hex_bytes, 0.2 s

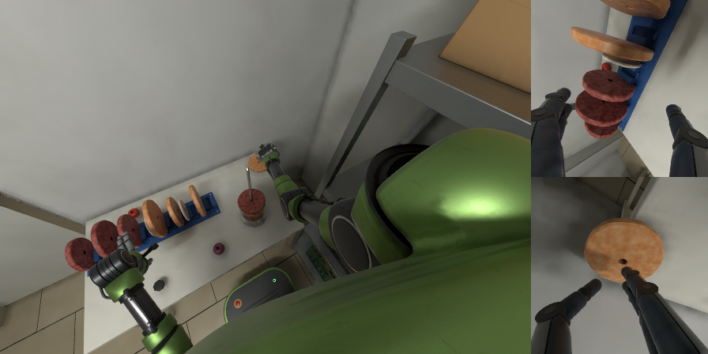R -31 846 725, -35 88 33, -49 13 -86, 27, tips 0 -34 145, 12 11 156, -12 11 155. L -507 740 158, -54 64 55, 45 77 -45, 126, tips 0 75 145, 12 -74 147, -12 -74 147. Base. Head -29 56. Camera 921, 0 83 56, 100 0 0

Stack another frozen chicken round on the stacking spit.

7DE7D381F7E57E37F3C958008008008008008008008008008048007FD800800800000800800800800800800800800800800800800800800
